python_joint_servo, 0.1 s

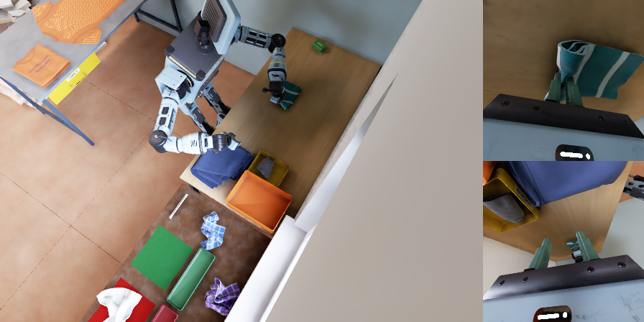R joints 112 72 -84 107 117 -72 -51, 470 -294 225, 8 56 -82, -99 14 0, 50. L joints 95 32 -87 98 63 -96 67, 507 181 45, 10 24 -97, -2 97 24, 11. Torso joints 436. Base. Camera 942 -899 1725, -23 32 -92, 85 53 -3
right.servo_j([1.951, 1.262, -1.463, 1.865, 2.047, -1.250, -0.885])
right.gripper.move(0.050)
left.servo_j([1.654, 0.551, -1.516, 1.712, 1.093, -1.679, 1.165])
left.gripper.move(0.011)
torso.move(0.436)
base.move(0.000, 0.000, 0.000)

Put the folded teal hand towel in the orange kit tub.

left.servo_j([1.690, 0.606, -1.468, 1.761, 1.149, -1.712, 1.130])
left.gripper.move(0.006)
